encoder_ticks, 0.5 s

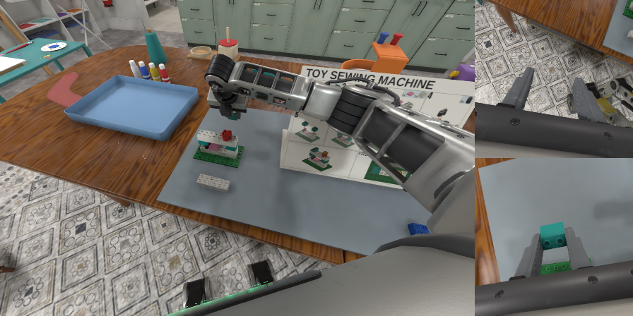R joints 70 19 -75 77 -137 90 81, 587 -119 107, 41 -21 -89, -46 -89 0, 31. L joints 63 134 -46 120 -49 73 -25, 258 447 352, 47 -17 -86, -34 -94 0, 54. Torso joints 378. Base. Head -14 52. Camera 113 -18 484, 60 -15 -79, -24 -97 0
2848,2265,1197,2928,491,3072,2973,31,2770,3573,1524,3417,1487,2876,1765,54,378,0,0,2048,1891,2640

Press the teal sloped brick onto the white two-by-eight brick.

2858,2314,1194,3027,544,3000,2782,21,2770,3573,1524,3417,1487,2876,1765,54,378,0,0,2048,1891,2640
